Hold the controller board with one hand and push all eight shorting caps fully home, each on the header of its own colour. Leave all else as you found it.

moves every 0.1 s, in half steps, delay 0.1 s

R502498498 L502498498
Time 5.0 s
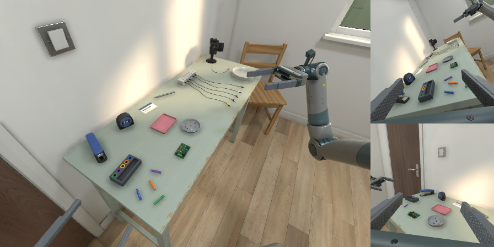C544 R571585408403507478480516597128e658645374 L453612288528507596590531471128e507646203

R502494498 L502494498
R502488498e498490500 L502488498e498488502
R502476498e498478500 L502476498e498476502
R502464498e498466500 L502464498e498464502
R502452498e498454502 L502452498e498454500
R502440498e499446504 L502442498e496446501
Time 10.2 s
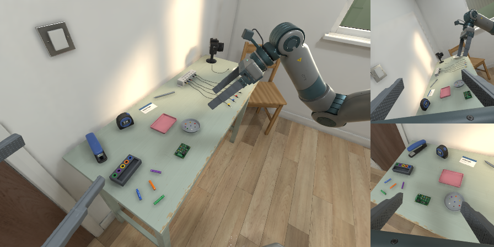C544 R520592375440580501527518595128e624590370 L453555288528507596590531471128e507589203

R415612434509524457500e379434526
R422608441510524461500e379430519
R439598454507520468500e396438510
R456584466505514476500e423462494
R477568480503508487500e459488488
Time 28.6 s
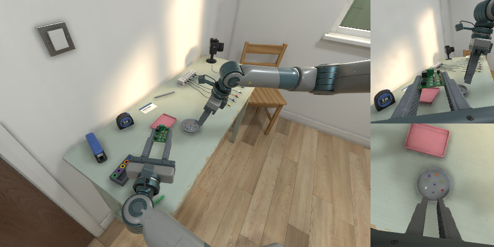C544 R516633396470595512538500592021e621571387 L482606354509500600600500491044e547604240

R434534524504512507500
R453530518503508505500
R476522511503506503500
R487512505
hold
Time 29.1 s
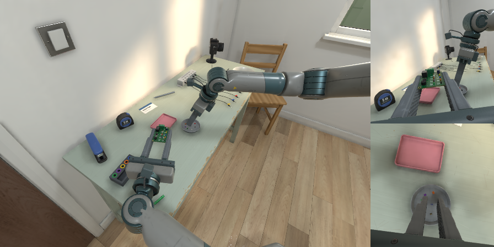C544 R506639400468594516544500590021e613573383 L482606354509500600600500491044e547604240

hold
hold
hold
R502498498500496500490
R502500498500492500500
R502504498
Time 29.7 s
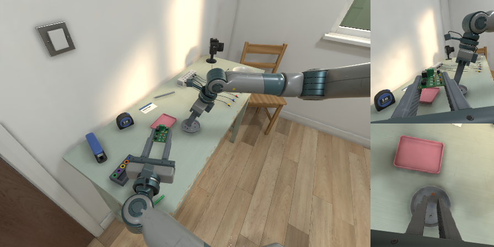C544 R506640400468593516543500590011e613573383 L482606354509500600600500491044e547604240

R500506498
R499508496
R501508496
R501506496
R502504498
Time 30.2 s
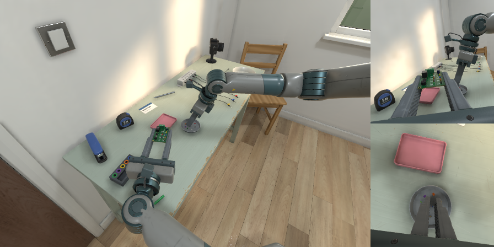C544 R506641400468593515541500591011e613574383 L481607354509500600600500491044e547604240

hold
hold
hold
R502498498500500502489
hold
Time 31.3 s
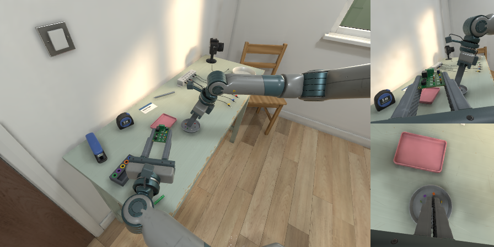C544 R506642400467593515541500591004e613574383 L482607354509500600600500491044e547604240

R490420473500496500500e485482507
R483404450500492498500
R472390426500488498500
R465386411502484498500
R460386400500482498500
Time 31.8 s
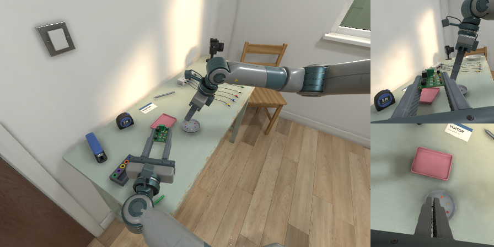C544 R502623390466593513536500593004e609569385 L482606354509500600600500491044e547603240

R459386394500482498500
R458390390500480500500
R455394385500480500500
R454402381500480500500
R454410377500478500500
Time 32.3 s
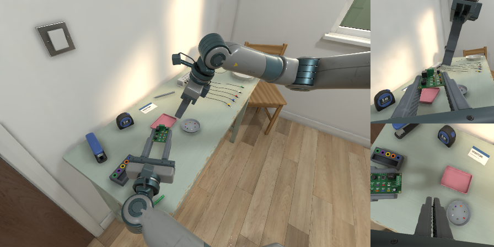C544 R492601368465593508523500597004e595562382 L482606354509500600600500491044e547603240

R454422381500480500500
R459434392500480502500
R469458421500486500500
R481482449
R493498475500496500500
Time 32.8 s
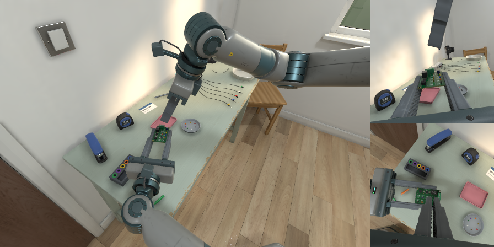C544 R484589349464593505511499599004e581557376 L481606354509500600600500491044e547603240

R497504486
hold
hold
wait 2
R502498498
hold
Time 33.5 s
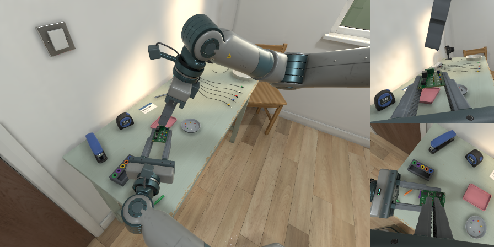C544 R483590347464593504510499599004e580558375 L481606354509500600600500491044e547603240

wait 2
R502510498
R500520498
R500534498e506522491
R500538498e508526490
R500538498
R500532500
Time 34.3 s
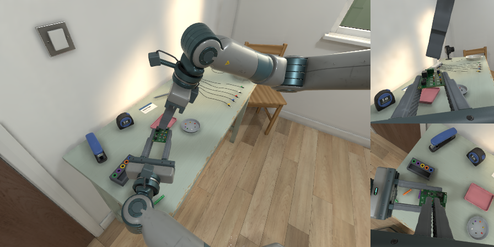C544 R483595347464593504510500600004e582562374 L481607354509500600600500491044e547604240

R502524498
R502514498
R502506498
hold
hold
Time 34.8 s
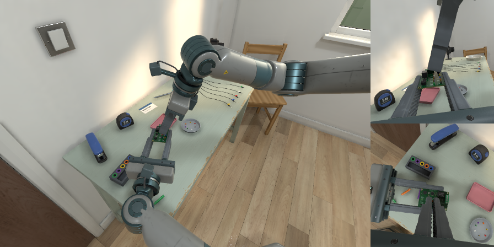C544 R483600347464593504510499599004e583563373 L481606354509500600600500491044e547604240

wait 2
R502500498
R502502498
hold
R500502500
R502502500
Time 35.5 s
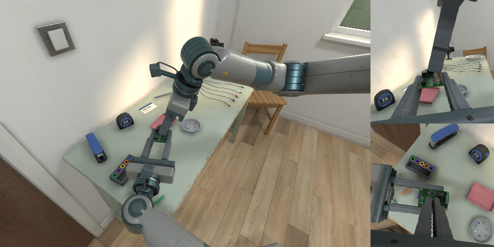C544 R483600348464593504510499599004e583564373 L481607354509500600600500491044e547604240

R502504500
R502504498
R502504498
R502506498
hold
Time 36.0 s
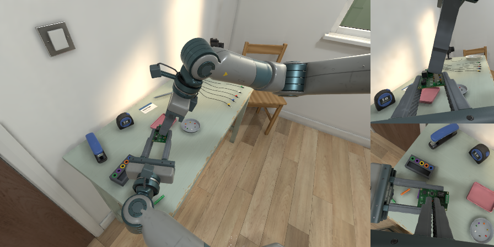C544 R483601348464593504510499599004e583564373 L481607354509501600600500491044e547604240

hold
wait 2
R500500498
R500498498
hold
hold
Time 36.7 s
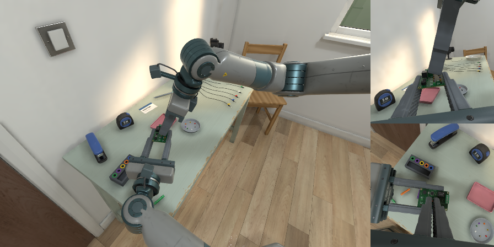C544 R482601348464593504510500599004e583564373 L481607354509500600600500491044e547604240

R500500498
hold
R500502498
R502504498
hold
R502506498
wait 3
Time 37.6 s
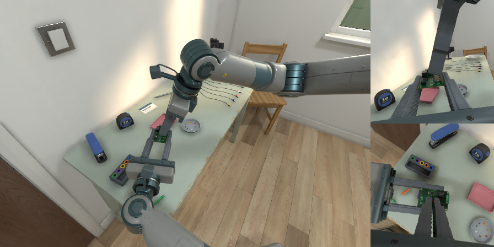C544 R483602348464593504510500599004e583564373 L481607354509500600600500491044e547604240

R502500498
R502498498500500500510
R502498498500500500508
hold
R501494496
R501490496
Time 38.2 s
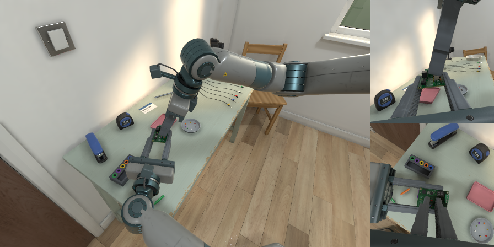C544 R483601348464593504510499599012e583564373 L481606354509500600600500491044e547604240

R501486496
R502484498
hold
R502494500
hold
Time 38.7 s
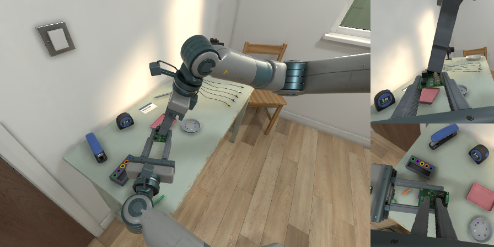C544 R483599348464593504510500599012e583563373 L481606354509500600600500491044e547604240

R502498498500500500488
R502498498
hold
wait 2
R502502498
R502508498
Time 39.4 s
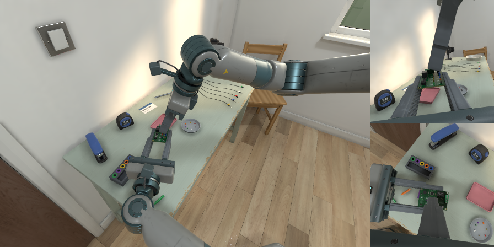C544 R483600348464593504510500599000e583563373 L481606354509500600600500491044e547604240

R502512498
R502512498
R502512498
R502512498
hold
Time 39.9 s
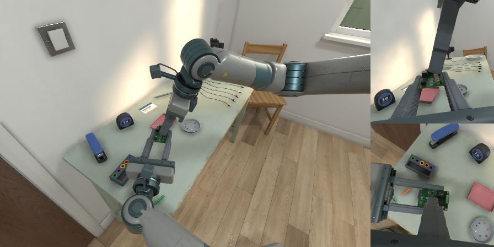C544 R483602348464593504510500599000e583564373 L481607354509501600600500491044e547604240

hold
hold
R504482499
R508462509
R525454540500496500500
R545462578500494500516
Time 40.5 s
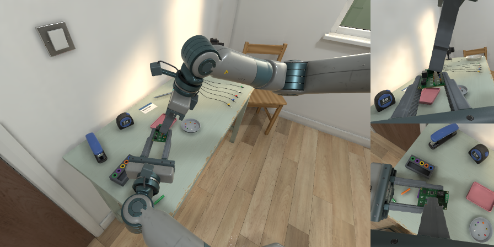C544 R484598349464593504510500600000e584562375 L481606354509500600600500491044e547604240

R562488611500492500500
R570516626500492500521
R572550628500492500500
R566574621500494500500e598520539 L502498498
R562596610500494500500e591528526
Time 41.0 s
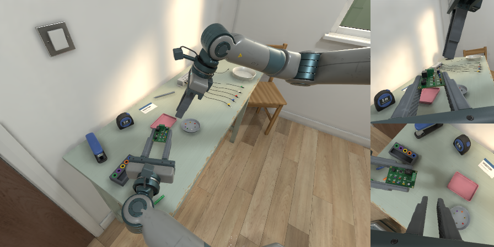C544 R498602374464593502504500600021e603561387 L482606354509500600600500491044e547604240

R556610601500494500500e581532514
R552618593500494500500
R548622584
R542614571502496500500
R532600555
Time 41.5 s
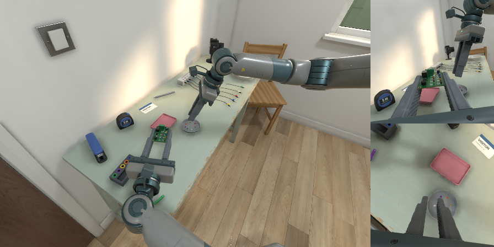C544 R508627393464593500500501600021e618567389 L482606354509500600600500491044e547604240

R521578532
R511558514
R505536503
R502520500
R502508498
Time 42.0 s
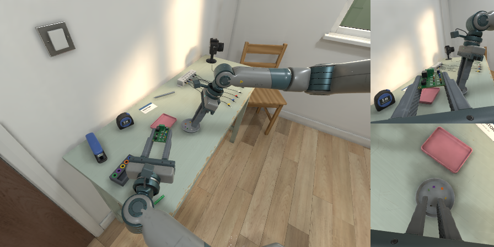C544 R511639397464593500499500600021e620571387 L482606354509500600600500491044e547604240

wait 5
R500496498
hold
hold
R499498496500498500492
R499500496
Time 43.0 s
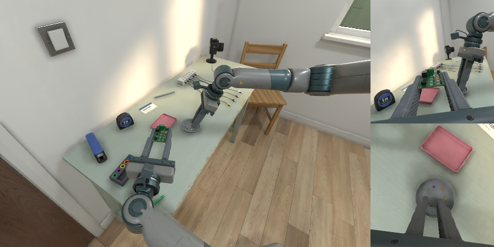C544 R511639397464593500499500600020e620571387 L482606354509500600600500491044e547604240

R499502496500496500500
R500506498500498500500
R502508498
R502508498
R502506498
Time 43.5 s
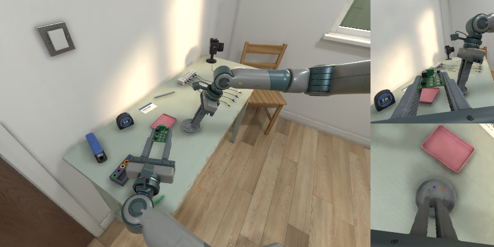C544 R511641397464593499498500600013e619571386 L482606354509500600600500491044e547604240

hold
hold
hold
R501498496500500500487
hold
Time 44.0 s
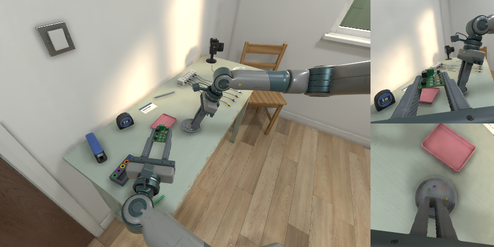C544 R511642397464593499498500600008e619572386 L482606354509500600600500491044e547604240

hold
hold
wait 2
R500474498
R498448492
R488418472500502500500
